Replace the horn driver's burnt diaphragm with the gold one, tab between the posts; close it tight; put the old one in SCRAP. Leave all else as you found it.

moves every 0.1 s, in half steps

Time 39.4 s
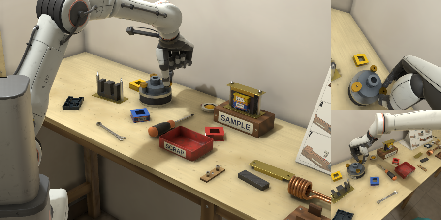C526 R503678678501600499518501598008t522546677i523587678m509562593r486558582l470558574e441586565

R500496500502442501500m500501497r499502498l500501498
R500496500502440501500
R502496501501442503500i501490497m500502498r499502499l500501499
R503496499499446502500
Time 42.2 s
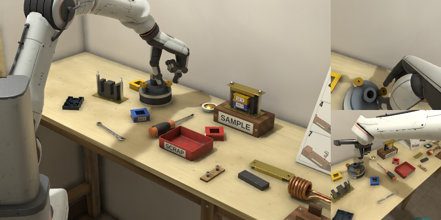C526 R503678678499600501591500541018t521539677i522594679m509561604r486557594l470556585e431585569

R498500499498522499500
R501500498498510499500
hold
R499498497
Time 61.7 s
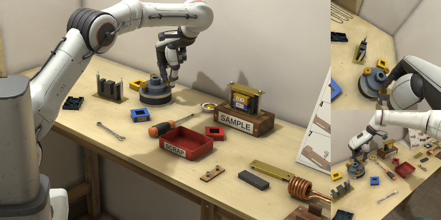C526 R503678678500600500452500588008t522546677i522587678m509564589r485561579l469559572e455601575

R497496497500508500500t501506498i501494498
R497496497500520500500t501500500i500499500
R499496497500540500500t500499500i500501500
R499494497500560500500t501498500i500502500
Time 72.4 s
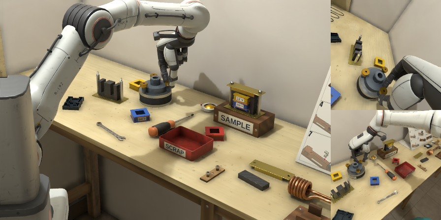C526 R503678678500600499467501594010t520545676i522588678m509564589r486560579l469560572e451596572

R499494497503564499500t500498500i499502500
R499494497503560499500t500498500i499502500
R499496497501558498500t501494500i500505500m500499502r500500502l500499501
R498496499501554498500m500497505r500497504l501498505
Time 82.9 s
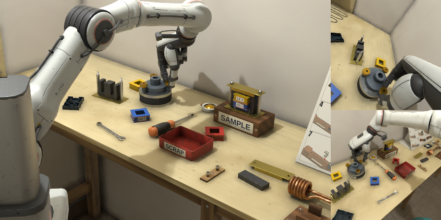C526 R503678678500600499462500592010t521545677i522589678m510564589r486561579l469560572e453599573

R499494497500562500500t501498500i500502500
R499494497501566498500t501498500i500502500
R498494499503560499500t501494500i500505500m500499502r500499502l500499502
R498496499501556498500t500495500m499501505r500500505l500500504
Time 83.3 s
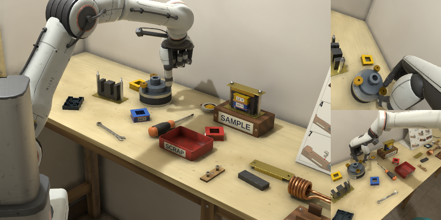C526 R503678678498600499508501600016t522541677i522593678m510564590r486561581l469559573e444589567

R499496497501554498500i499502500m499500507r500499506l500498505
R496496499501548496500m500496508r500495506l501497508
R497496497501546496500m500498509r500496506l501498505
R496496499501544498500r500500505l500500504
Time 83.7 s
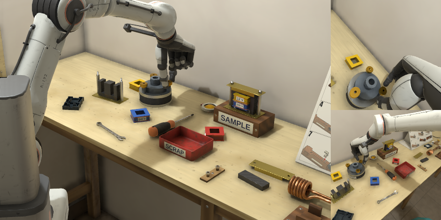C526 R503677677499600500543500590018t522539677i521595679m509561601r486556589l469557581e438584564

R498496499499544497500m500502505r500501505l501500502
R498498499499544497500m500500503r500500503l501500502
R498498499499544497500m500500503r500500502
R498498499498544499500r500500502l500499501
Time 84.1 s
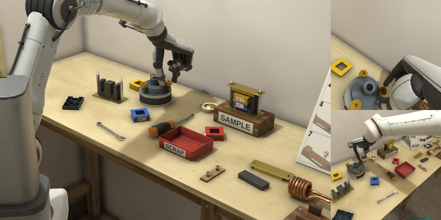C526 R503678677499600500571501571018t522539677i521595679m509562605r486557593l470557583e434583564

R498498499498550499500l500499501
R500498500499558497500
R500498500499554497500l501499501
R498500499499538497500
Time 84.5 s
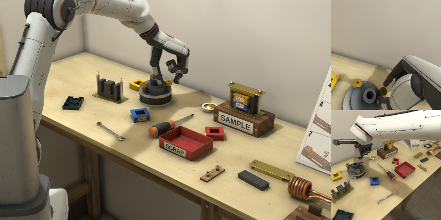C526 R503677678499600501592500538018t522539677i521595679m509562605r486557594l470555585e432585569

R499500497499522497500
hold
R501498498498502499500
hold
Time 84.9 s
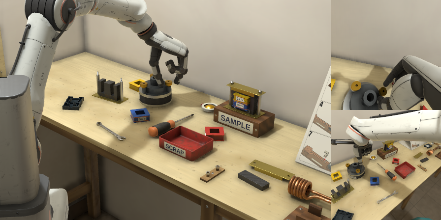C526 R503678678500600500595500532018t522539677i521595679m509562605r486557594l470555585e431586571

Ri500497499
Rt499505500i500493500
R498498499500498500500
Ri501495500
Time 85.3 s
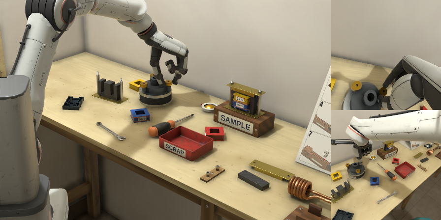C526 R503678678500600500594500533011t521543677i522589679m509562605r486557594l470555585e431586571

Rt500504500i501493500
R499498497500498500500t500501500i500496499
Rt501505499i501493498m500500498r500500498l500501498
R499498496500488500500t502510497i502489496m500499495r500500496l501500496
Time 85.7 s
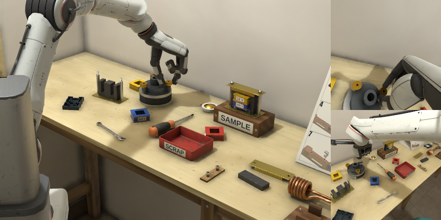C526 R503678678500600499594500535009t521544677i522587678m509562605r486557593l470556584e431586571

R499498496500474500500t501512496i502487496r500500496l501501496
R499496497502462501500t501512497i502486496m500500495r500500496l501501496
R499498497502452501500m500500495r500500496l501501496
R499496497502448501500r500500496
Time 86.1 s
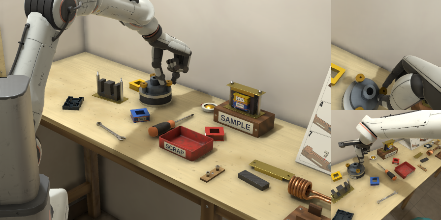C526 R503678678500600499579501562008t523545676i522587678m509562598r486557588l470557578e432584567

R499496497502448501500t499511497m500500496r500501496l500501497
R499496497502450501500m500500496r499501496l500501497
R499496497502454501500
R499496496502456501500m500500496r499501496l500501497
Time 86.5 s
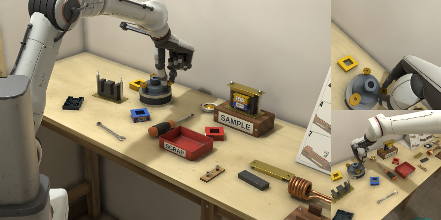C526 R503678678500600499551501586008t522546676i522587678m510562594r486558583l470558575e435584564

R501496496502456501500
R501498498502454501500m500501497l500501498
R499498496502454501500m500502498r500502498
R499496496502450501500
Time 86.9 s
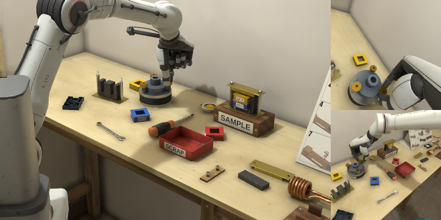C526 R503678678501600499519500598008t522546676i522587679m510563590r486559580l469559573e440585565

R499496497501444503500
R499496497499438502500
R499498496499438502500
R499498496501442503500
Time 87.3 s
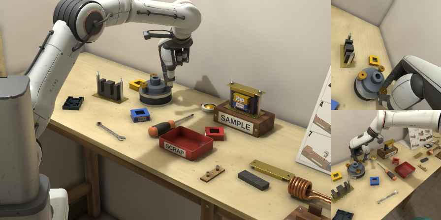C526 R503678678501600500474500597008t522546676i522587679m510564590r486560580l469559573e448592569

R499496496501450503500
R499498496499464502500
R499498496497478501500
hold
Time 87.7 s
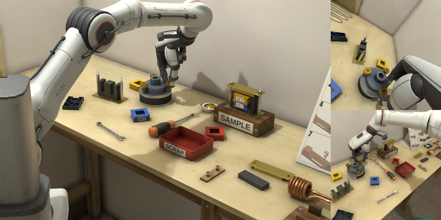C526 R503678678501600500452500588008t521546676i522587679m510564590r486560580l469559573e454600574

R501498498499498502500
hold
R499496496m500500499r500501499
R499496496500504500500t500505499i501493498
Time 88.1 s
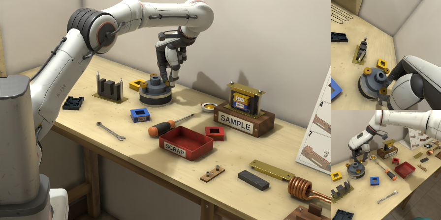C526 R503678678500600500452500588009t521546676i522587679m510564589r486560580l469559573e455601575

R499498497500512500500t500499500i500499500m500500501r500499500
R499496497500532500500t500499500i500501500m500500501r500499500
R499496497500556500500t500498500i500501500
R499494496500566500500t501498500i500502500
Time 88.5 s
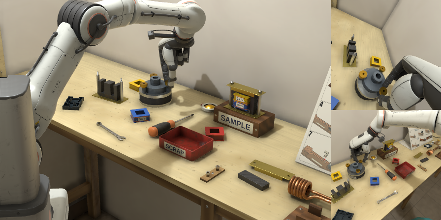C526 R503678678499600499480500598012t521543676i522589679m510564590r486560580l469559573e450595571

R499494497501564498500t500497500i499503500
R499494497501560498500t500496500i499506499m500497505r500499502l500499502
R496496499501556498500m499499505r500498509l501497507
R498496499501550496500i500502499m499499510r500500507l500498505
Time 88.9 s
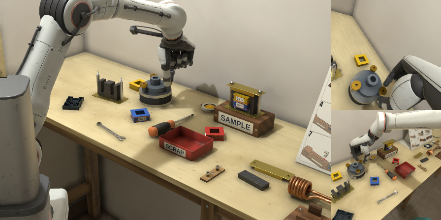C526 R503678678498600500524501597018t521540676i521595678m509562595r486558585l469557577e441586565

R498496499501546496500m499500508r500499505
R496496499501544498500m500501506r500500503l501498504
R496498499499544497500m500500503
R496498499499544497500m500500503r500500503l501498504
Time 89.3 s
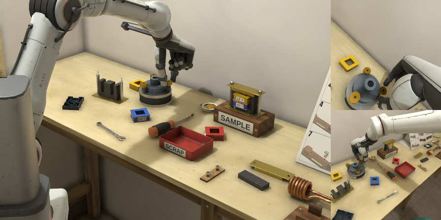C526 R503678677499600500555501583018t521539676i522595678m509562602r486558590l470554582e436584564

R498496499501544498500m500500503r500500503l501500502
R498496499500544500500m500500503r500500503l500501502
R498498499498546499500
R498498499499554497500r500499502l500501501
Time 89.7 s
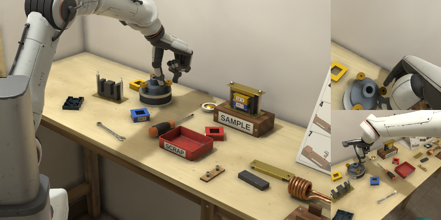C526 R503678677499600500581501559018t521539676i522595678m509561605r486558593l470555584e433584565

R497498501499558497500
R498500499499546497500
R500502500499530497500
R499500497498514499500
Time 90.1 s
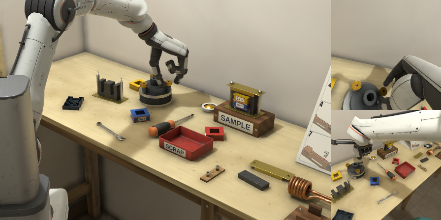C526 R503678678500600501595500533018t521539676i522595678m509561605r486557594l470555584e431586570

R499498497
hold
hold
Rt500503500i500497500
Rt500504500i500496500
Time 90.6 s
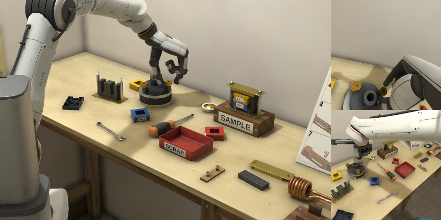C526 R503678678500600500595500532016t521541676i522594678m509561605r486557594l470555584e431586571

R498498499500498500500t500504500i500496500
Rt500504500i500496500
R499498497500498500500t500503500i500496500
R499498497500496500500t500499500i500496500
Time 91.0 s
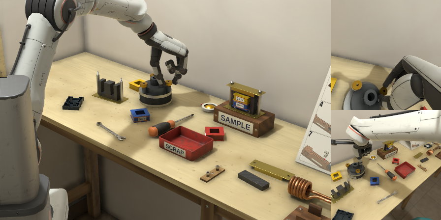C526 R503678678500600499594500534010t521544677i522589678m509561605r486557594l470555584e431586571

R501496498501484498500t500498500i500495500
R501496496501470498500t500503499i500498499
R499498496502458501500t501509498i501494498m500500497r499501497l500500498
R499498497501448503500t501513497i502490496m500499495r500500496l501501496
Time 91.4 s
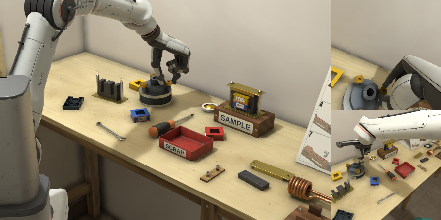C526 R503678678500600499582501557008t522545676i522588678m509562604r486557592l470556583e432584568

R499496497502446501500i502489496m500499495r500500496
R499496497502450501500m500500495r500500496l501501496
R499496497502454501500i501489497m500500495r500500496l501501497
R501496498502454501500r500500496l501501497
